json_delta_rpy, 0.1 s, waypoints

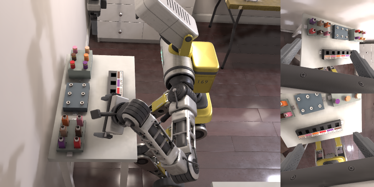R 398 -69 401, 0 0 -100, 0 -100 0, 110. L 351 373 357, 49 -46 -74, -16 -88 44, 110. Base. Camera 301 938 1153, -8 -64 -76, -100 3 8

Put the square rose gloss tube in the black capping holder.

{"right": {"position": {"x": 0.2, "y": -0.1, "z": -0.2}}, "left": {"position": {"x": 31.9, "y": -50.9, "z": -2.9}, "rotation": {"roll": -1.1, "pitch": -2.3, "yaw": -2.9}}}
